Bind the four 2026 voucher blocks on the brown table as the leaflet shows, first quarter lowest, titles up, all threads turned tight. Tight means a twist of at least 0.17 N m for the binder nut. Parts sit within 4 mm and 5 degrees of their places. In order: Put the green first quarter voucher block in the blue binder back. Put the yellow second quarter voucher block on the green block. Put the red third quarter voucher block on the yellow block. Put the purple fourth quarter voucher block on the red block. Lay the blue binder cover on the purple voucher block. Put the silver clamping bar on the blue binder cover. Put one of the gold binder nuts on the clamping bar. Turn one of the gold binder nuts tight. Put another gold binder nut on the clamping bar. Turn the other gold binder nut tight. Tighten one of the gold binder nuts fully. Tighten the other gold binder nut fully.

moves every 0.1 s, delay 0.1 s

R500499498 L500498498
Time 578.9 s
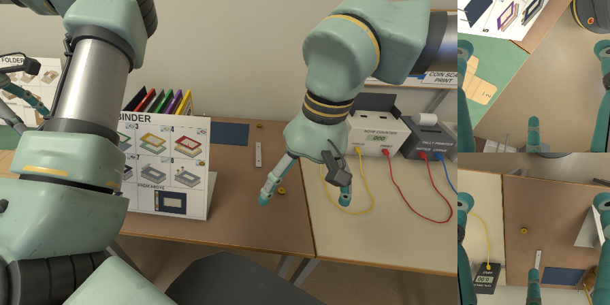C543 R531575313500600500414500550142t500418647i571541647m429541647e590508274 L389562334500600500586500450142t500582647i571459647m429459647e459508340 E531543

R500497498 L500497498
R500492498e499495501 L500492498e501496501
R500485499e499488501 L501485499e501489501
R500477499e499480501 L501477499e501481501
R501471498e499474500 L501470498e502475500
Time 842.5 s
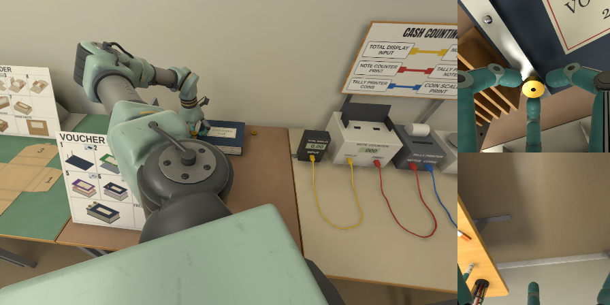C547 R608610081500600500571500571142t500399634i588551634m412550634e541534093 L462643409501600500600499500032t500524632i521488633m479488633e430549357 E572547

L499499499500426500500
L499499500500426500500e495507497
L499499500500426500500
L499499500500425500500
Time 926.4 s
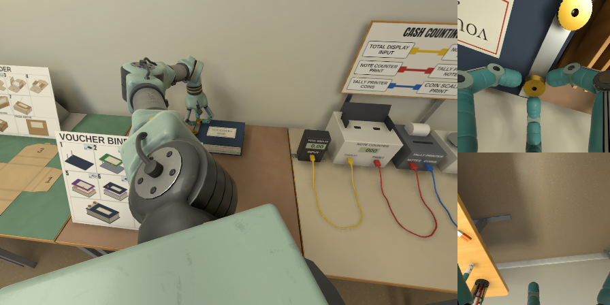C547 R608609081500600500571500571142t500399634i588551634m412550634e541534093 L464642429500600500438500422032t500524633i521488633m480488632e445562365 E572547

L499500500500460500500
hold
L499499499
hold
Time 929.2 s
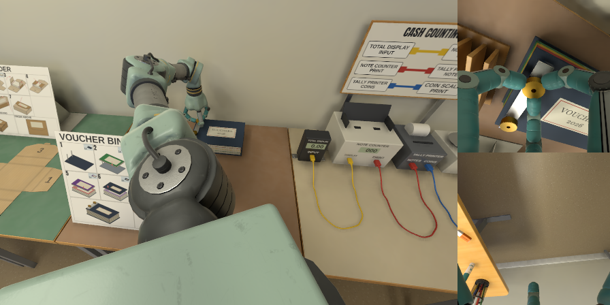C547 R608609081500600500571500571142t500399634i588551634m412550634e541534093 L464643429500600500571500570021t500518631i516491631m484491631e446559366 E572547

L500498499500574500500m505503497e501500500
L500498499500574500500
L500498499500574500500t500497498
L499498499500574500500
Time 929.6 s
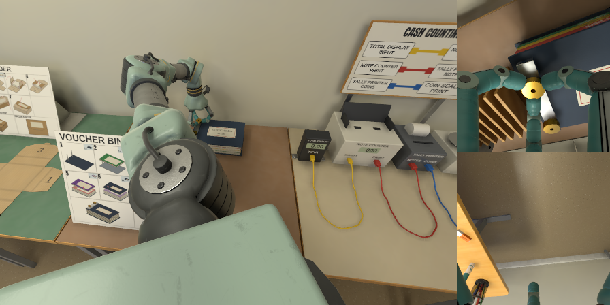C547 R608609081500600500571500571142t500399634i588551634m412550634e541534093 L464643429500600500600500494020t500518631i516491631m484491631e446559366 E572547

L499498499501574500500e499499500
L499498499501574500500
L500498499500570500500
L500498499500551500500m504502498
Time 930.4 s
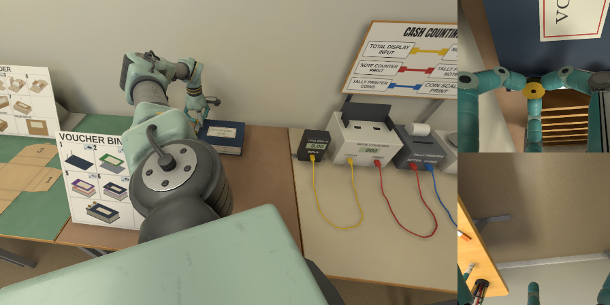C547 R608609081500600500571500571142t500399634i588551634m412550634e541534093 L464643429500600500533500405021t500518631i516491631m483492632e447558366 E572547

Li496504498
Lt500499499i498502499m503501499
Lt500499500i499500500m500501500
Lt500502500i501499500m499499500
L499498499t500503500i503499500m498499500
Lt500504500i504499500m497498500
Lt500503500
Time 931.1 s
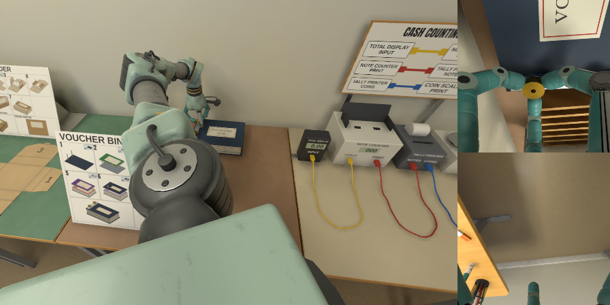C547 R608609081500600500571500571142t500399634i588551634m412550634e541534093 L464643429500600500533500405024t500520632i517489632m482491632e446558366 E572547

Lt500502500
Lt500502500i501499500m499499500
L499498500500488500500
L499497500500466500500t500501501m500499500e498503498
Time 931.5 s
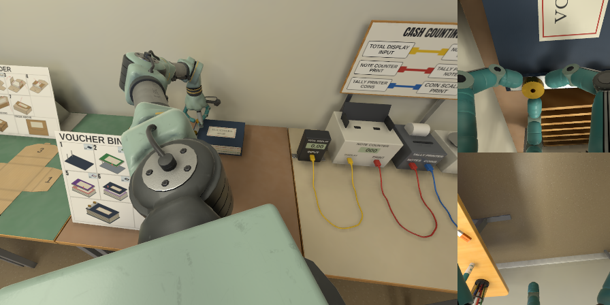C547 R608609081500600500571500571142t500399634i588551634m412550634e541534093 L464643429500600500533500406030t500523632i520488632m479489632e446558366 E572547

L499497500500445500500i501500501
L499498500500432500500
L499499499500428500500
L500499499500427500500e499503499
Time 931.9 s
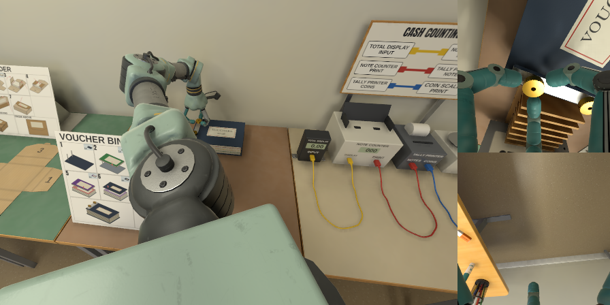C547 R608609081500600500571500571142t500399634i588551634m412550634e541534093 L464642429500600500579500439032t500524633i521488633m480488632e446558366 E572547

L500499499500427499500
L500498500500427499500
L499499500500427500500
L499499500500427500500e500502500
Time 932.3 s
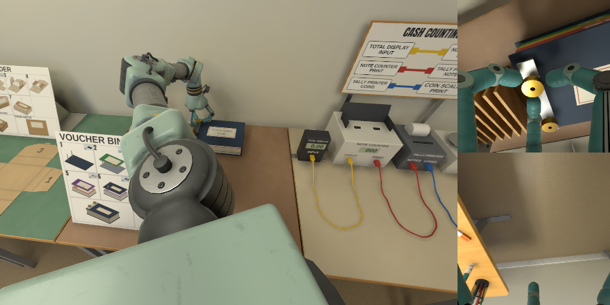C547 R608609081500600500571500571142t500399634i588551634m412550634e541534093 L464642429501600500599499517032t500524633i521488633m480488632e446559365 E572547

L499499499500427500500
L499499499500427500500
L499499499500426499500e498504499
L499499499500426499500
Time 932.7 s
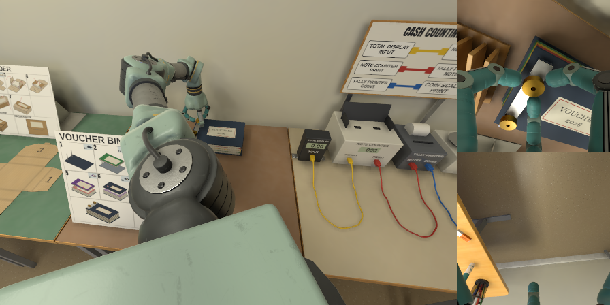C547 R608609081500600500571500571142t500399634i588551634m412550634e541534093 L464642429500600500554500584032t500524633i521488633m480488632e446559365 E572547

L499499499500426499500
L499499500499427500500e501503499
L500498500499427500500
L500498500499427500500
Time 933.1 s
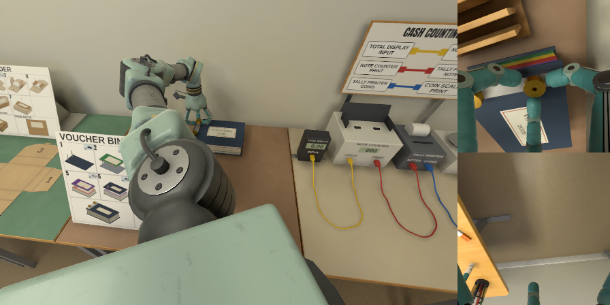C547 R608609081500600500571500571142t500399634i588551634m412550634e541534093 L464642429501600500475500597032t500524633i521488633m480488632e445560365 E572547

L500498500500427500500
L499499499500427500500e499505500
L499499499500427500500
L499500499500427500500
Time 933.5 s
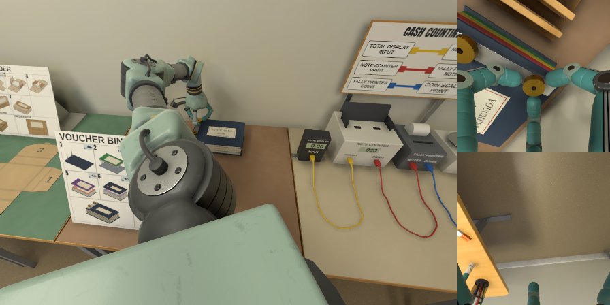C547 R608609081500600500571500571142t500399634i588551634m412550634e541534093 L464642429500600500412500547032t500524633i521488633m480488632e445560365 E572547

L499500499500427500500
L500500500500427500500e500506499
L500500500500439499500
L499500500500461499500
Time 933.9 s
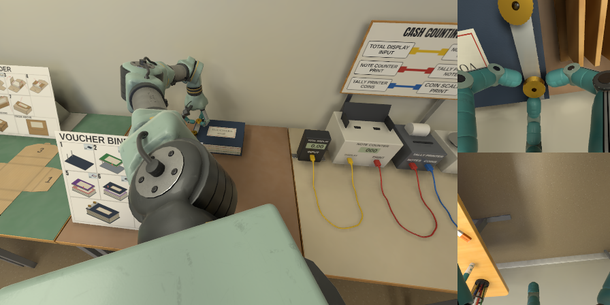C547 R608609081500600500571500571142t500399634i588551634m412550634e541534093 L464643429500600500405500468032t500524633i521488633m480488632e445562365 E572547

hold
L499499499500494500500
L499499499
hold
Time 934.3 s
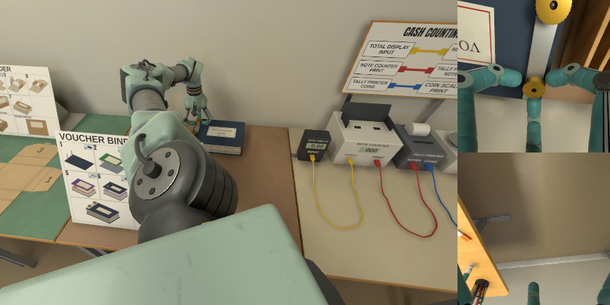C547 R608609081500600500571500571142t500399634i588551634m412550634e541534093 L464643429500600500416501446032t500524633i521488633m480488632e445563364 E572547

hold
L499498500t500496500i496502500m503502500
L499497500t500495500i495502500m504502500
Lt500495500i495502500
Lt500496500i495503500m504502500
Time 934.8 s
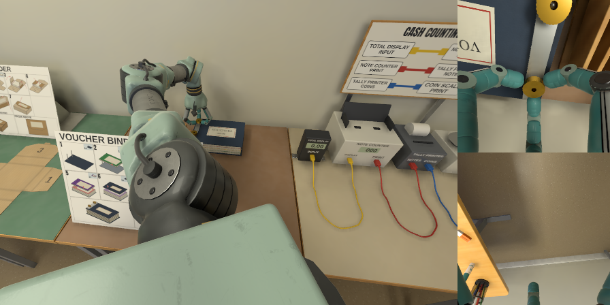C547 R608609081500600500571500571142t500399634i588551634m412550634e541534093 L464642429500600500416500445025t500520633i518490633m482490632e445563364 E572547

Lt500497500i495503500m504502500
Lt500502499i500500499m502501500
Lt500495496i491505493m508505494
L499499499500501500500t500488492i483510486m516509487
L499499499500506500500t500487492i482511486m517510486
L499498499500512500500t500489493i484509488m515508489
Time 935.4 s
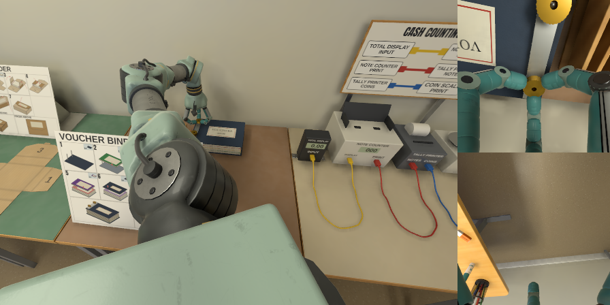C547 R608609081500600500571500571142t500399634i588551634m412550634e541534093 L464642429500600500416500446019t500518632i515491632m485492632e445563364 E572547

L499498499500516500500
L499498499500518500500t500490494i485509489
L499498499500518500500
L499498499500518500500
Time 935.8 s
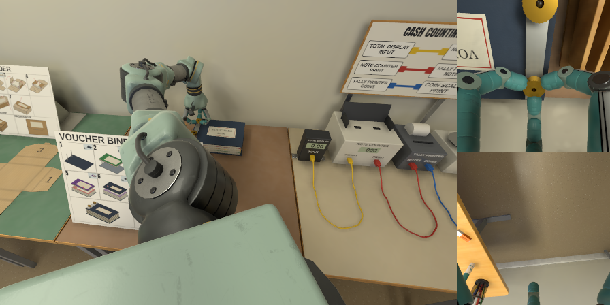C547 R608609081500600500571500571142t500399634i588551634m412550634e541533093 L464642429500600500409500459019t500518631i514491632m484492632e445562364 E572547

L499498499500519500500
L499498500500519500500t500488492i484511486m518509486
L499498500500519500500t500486491i482512484m520510484
L499498500500518500500t500485490i480514482m521511482
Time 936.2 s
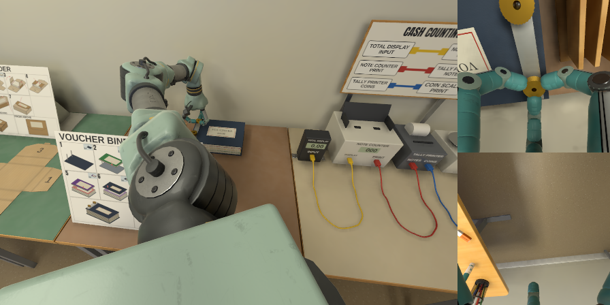C547 R608609081500600500571500571142t500399634i588551634m412550634e541533093 L464642429500600500402500479019t500518631i514491632m484492632e445562365 E572547

L499498499500518500500
L499498499500519500500
L499498499500519500500
L499498500499519500500e502503500
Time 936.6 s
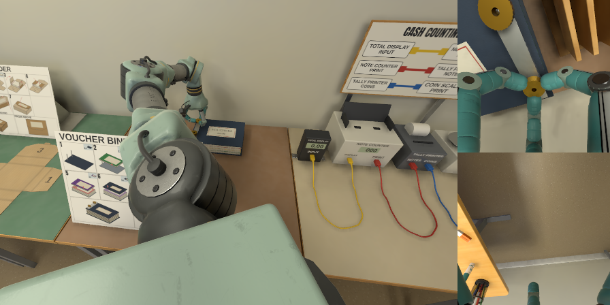C547 R608609081500600500571500571142t500399634i588551634m412550634e541533093 L464642429500600500400500499018t500517631i514491632m484492631e445561365 E572547

L499498500499518499500
L499498500499517499500
L499498499500513500500
hold
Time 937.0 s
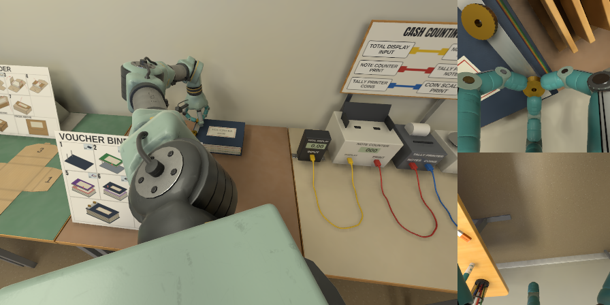C547 R608609081500600500571500571142t500399634i588551634m412550634e541533093 L464642429500600500402500520018t500517631i514491632m484492632e445562365 E572547

L499498499500503500500
Li481513483m521511483
hold
hold
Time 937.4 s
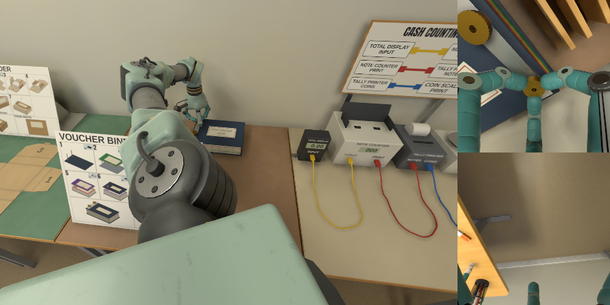C547 R608609081500600500571500571142t500399634i588551634m412550634e541533093 L464642429500600500403500526018t500517632i514491632m484492632e445562365 E572547

L499498500500507500500
L499498500500513500500
L500498500500518500500
L500498499499520500500
L500498499499521500500
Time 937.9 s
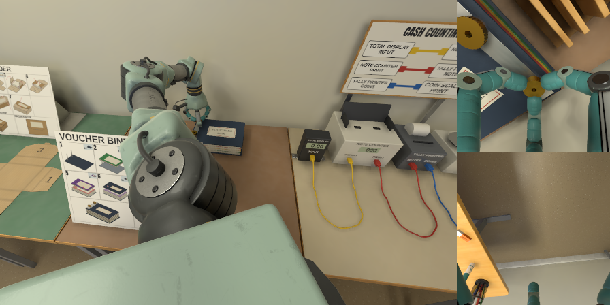C547 R608609081500600500571500571142t500399634i588551634m412550634e541533093 L464642429500600500407499536018t500517632i514491632m484492632e445561365 E572547

L499498500499521499500
L499498500500520499500
L499498499500519500500t500486491i482514484m521510483
L499498499500514500500
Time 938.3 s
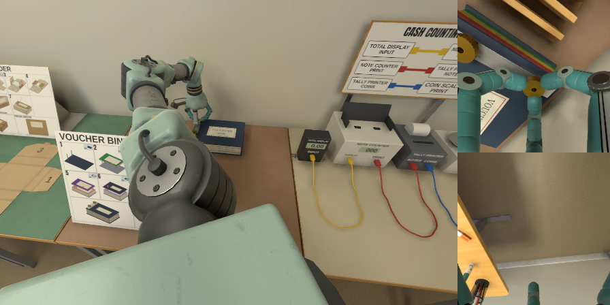C547 R608609081500600500571500571142t500399634i588551634m412550634e541533093 L464642429500600500417500556019t500517632i514491632m484492632e446561365 E572547

hold
hold
hold
Li484515484m522507483
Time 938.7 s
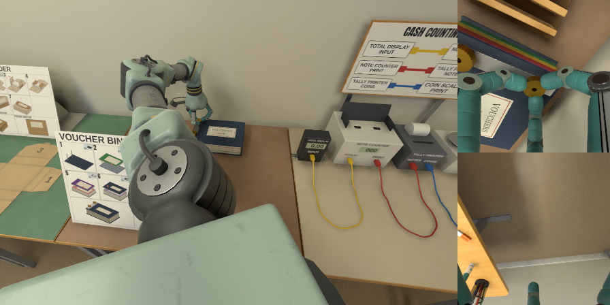C547 R608609081500600500571500571142t500399634i588551634m412550634e541534093 L464642429500600500424500565018t500518632i513490632m483493632e445560365 E572547

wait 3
L499497499
hold
hold
Lt500487491i485516485m522506484
hold
hold
L499497499500507500500
L499497499500513500500
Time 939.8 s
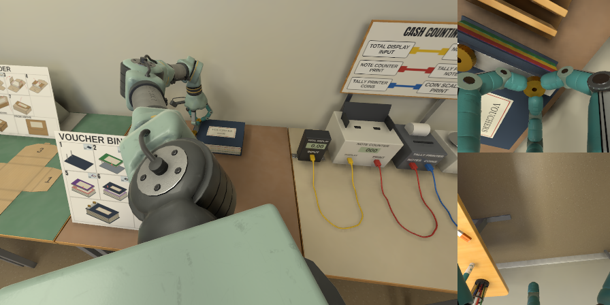C547 R608609081500600500571500571142t500399634i588551634m412550634e541533093 L464642429500600500424500565018t500518632i513491632m484493632e445560365 E572547

L499497499500517500500
L499497499500519500500
L499497499500519500500
L499497499500519501500i485516485m523505484
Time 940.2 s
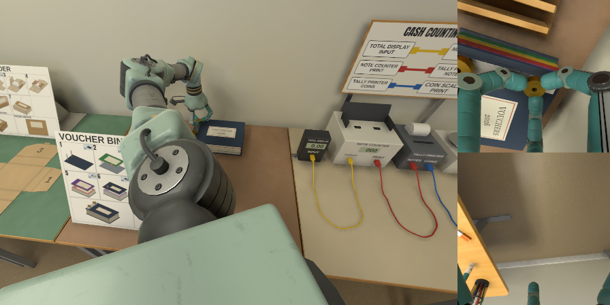C547 R608609081500600500571500571142t500399634i588551634m412550634e541533093 L464642429500600500437500577018t500518632i513491632m484493632e445560365 E572547

hold
L499497499500508500500
L499497499500503500500
hold
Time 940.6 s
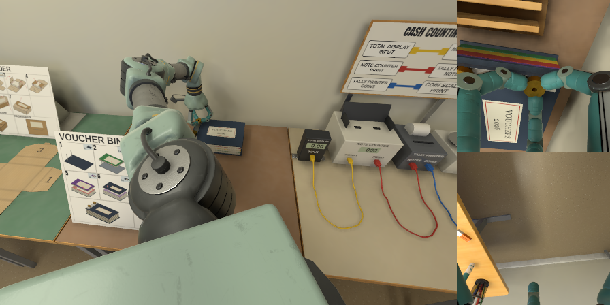C547 R608609081500600500571500571142t500399634i588551634m412550634e541533093 L464642429500600500448500585018t500518632i513491632m484493632e445559365 E572547

hold
L499497499500507500500e500503500
L499497499500513500500i486517485m523505483
L499497499500517500500
L499497499500519500500
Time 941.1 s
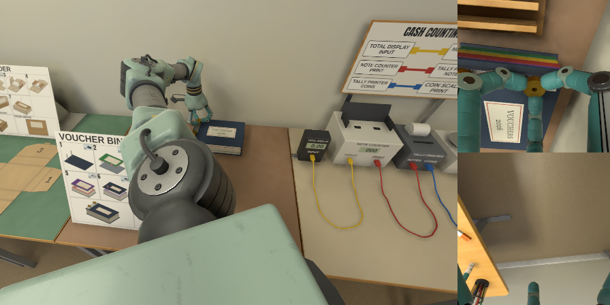C547 R608609081500600500571500571142t500399634i588551634m412550634e541533093 L464643429500600500452500588018t500518632i513491632m484493632e445560365 E572547

L499497499500519500500
L499497499500519500500
L499497499500514501500
hold
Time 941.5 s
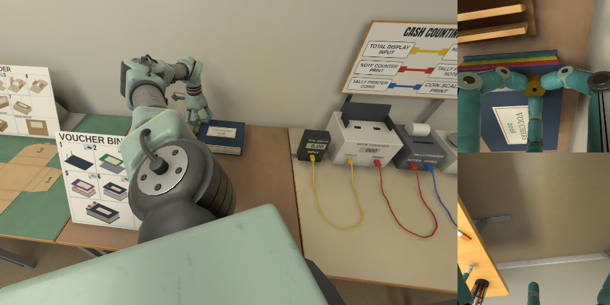C547 R608609081500600500571500571142t500399634i588551634m412550634e541534093 L464643429500600500471500596019t500518632i514492632m484493632e445560365 E572547

Lm524504483
hold
hold
L499497499500505500500
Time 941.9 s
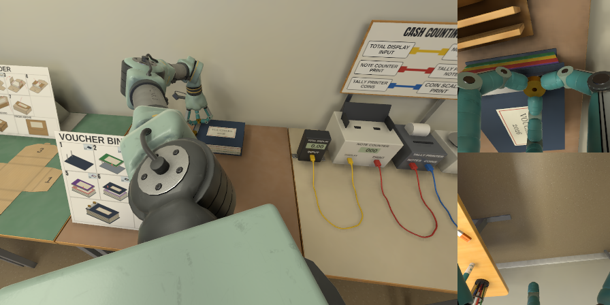C547 R608609081500600500571500571142t500399634i588551634m412550634e541534093 L464643429500600500477500597019t500518632i514492632m484493632e446560365 E572547

L499497499500509500500
L499497499500512500500
L499497499500512500500
L500497499501509500500
